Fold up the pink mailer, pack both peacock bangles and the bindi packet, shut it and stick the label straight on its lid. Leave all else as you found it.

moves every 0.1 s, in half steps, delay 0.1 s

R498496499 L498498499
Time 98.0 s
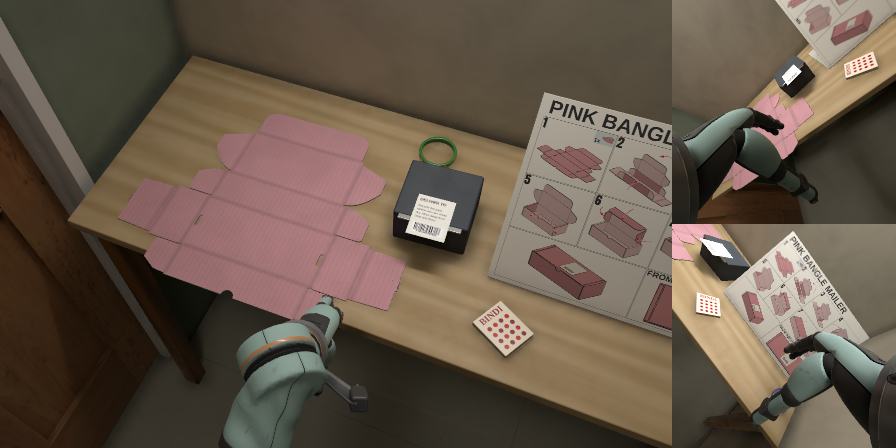C556 R596692316500600500520500598081t513490603i518589604m503590605e585692236 L488702338500600500480500402080t513510603i518411604m503410605e452697261

B501503499
B502510497
B504519495
B507528492
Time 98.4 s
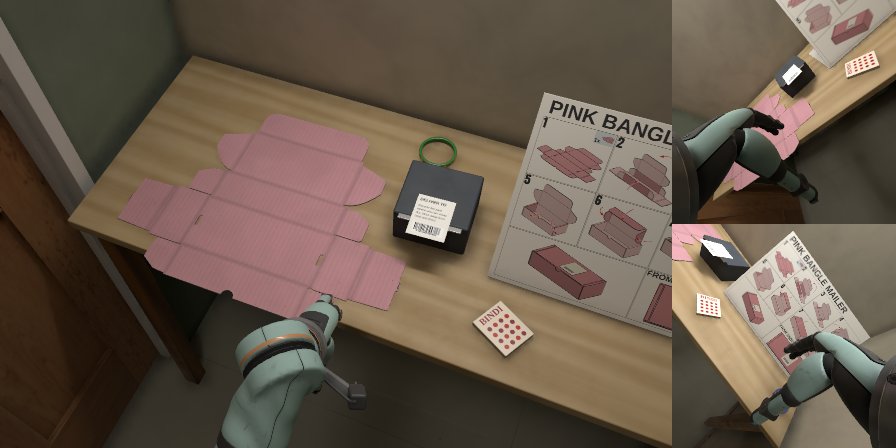C556 R595692316499600500521500598081t513490603i518589604m503590605e584692236 L487702339499600500479500402080t513510603i518411604m503410605e450697262

R489494501 L489498501 B509537490
B511545488
B512551485
B514556483
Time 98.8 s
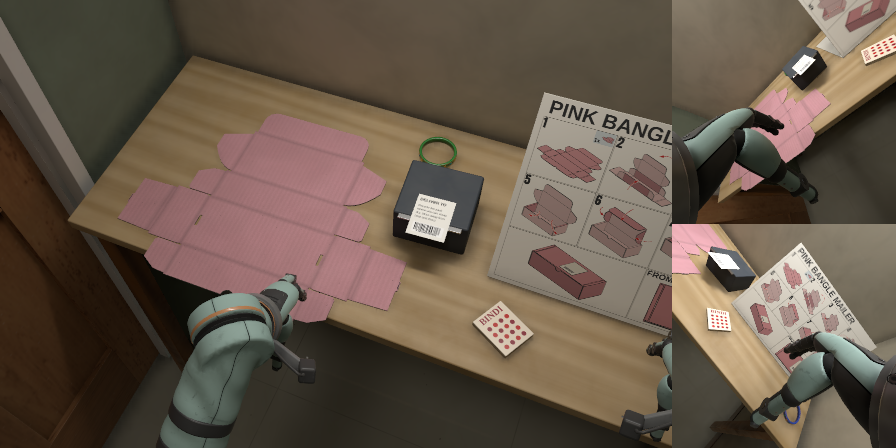C556 R579692322500600500525500597081t513490603i518589604m503590605e564692242 L472702349500600500475500403080t513510603i518411604m503410605e432697274

B515560483
B515563482
B516565482
B516565482
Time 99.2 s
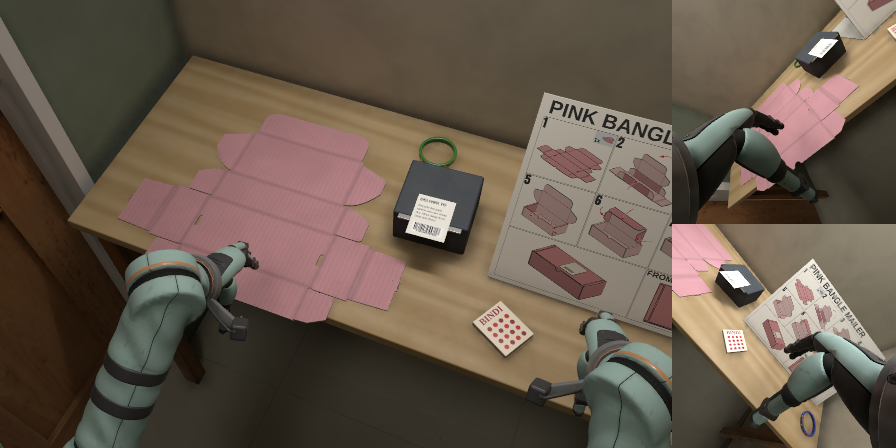C556 R561692328500600500530500595081t513490603i518589604m503590605e546692249 L456702360500600500470500405080t513510603i518411604m503410605e415697285

B515563482
B515560483
B514555485
B512549486
